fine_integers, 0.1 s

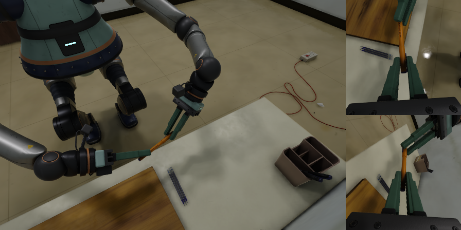R 556 71 143, 13 92 -38, 52 26 81, 9. L 530 169 137, 12 -60 -79, -95 -29 8, 14. Camera 824 25 627, -56 30 -77, 48 87 -2
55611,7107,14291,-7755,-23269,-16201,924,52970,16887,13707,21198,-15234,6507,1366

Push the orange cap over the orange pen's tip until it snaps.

55096,8100,14288,-7581,-23158,-16212,0,52654,17158,13852,21113,-15203,6670,43
